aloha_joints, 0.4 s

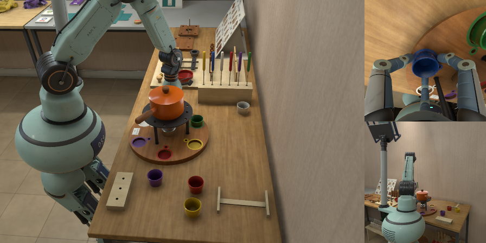R joints -33 36 117 -18 26 140, 344 215 44, -1 -10 -99, 0 -100 10, 57, tips 0 -37 147, 32 19 146, -32 18 146. Torso joints 298. Base. Camera 518 -928 882, -9 78 -62, 100 9 -3
[-0.579, 0.627, 2.051, -0.317, 0.456, 2.441, 0.40, 0.000, -0.037, 0.147, 0.032, 0.019, 0.146, -0.032, 0.018, 0.146, 0.298, 0.000, 0.000, 0.000]

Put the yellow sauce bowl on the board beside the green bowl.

[-0.579, 0.619, 2.052, -0.313, 0.461, 2.437, 0.48, 0.000, -0.042, 0.147, 0.036, 0.021, 0.146, -0.037, 0.022, 0.146, 0.298, 0.000, 0.000, 0.000]
